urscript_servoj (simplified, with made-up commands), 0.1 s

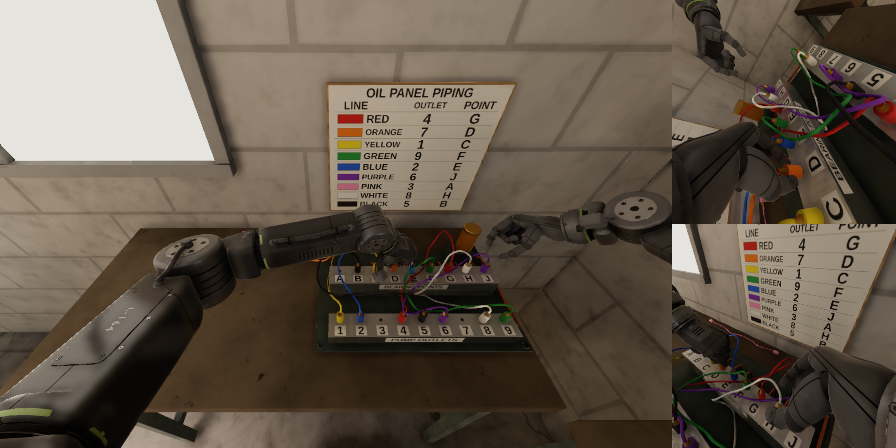R joints 91 83 -97 94 129 -51 -6, 492 -350 179, -17 56 -81, 97 25 -3, 17, tips 13 18 104, 13 60 105, 5 37 62, -8 34 55, -18 33 50. L joints 73 6 -84 84 58 -56 -4, 518 -148 90, 27 8 -96, -20 98 3, 4, tips 12 -28 104, 13 -51 105, 6 -38 53, -9 -36 48, -19 -35 43. Torso joints 744. Base. Head 0 42. Camera 136 -2 571, 74 0 -67, 0 -100 0
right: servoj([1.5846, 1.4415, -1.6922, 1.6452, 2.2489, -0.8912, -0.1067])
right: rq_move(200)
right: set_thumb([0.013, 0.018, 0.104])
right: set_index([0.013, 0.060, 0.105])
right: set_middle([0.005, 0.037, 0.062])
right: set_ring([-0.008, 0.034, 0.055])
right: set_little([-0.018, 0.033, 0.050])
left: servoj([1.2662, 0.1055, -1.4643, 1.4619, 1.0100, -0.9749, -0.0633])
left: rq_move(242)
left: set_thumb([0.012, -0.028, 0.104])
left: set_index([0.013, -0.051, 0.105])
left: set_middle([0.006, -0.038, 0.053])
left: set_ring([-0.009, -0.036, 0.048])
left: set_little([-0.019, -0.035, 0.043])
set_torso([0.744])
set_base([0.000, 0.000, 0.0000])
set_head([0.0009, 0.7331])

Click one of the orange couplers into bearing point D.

right: servoj([1.5844, 1.4387, -1.6922, 1.6414, 2.2499, -0.8924, -0.1073])
right: rq_move(201)
right: set_thumb([0.013, 0.019, 0.104])
right: set_index([0.013, 0.060, 0.106])
left: servoj([1.2567, 0.1067, -1.4696, 1.4559, 1.0071, -0.9675, -0.0672])
left: rq_move(255)
left: set_thumb([0.015, -0.047, 0.097])
left: set_index([0.016, -0.033, 0.098])
left: set_middle([0.006, -0.038, 0.054])
left: set_ring([-0.009, -0.036, 0.047])
left: set_little([-0.018, -0.035, 0.043])
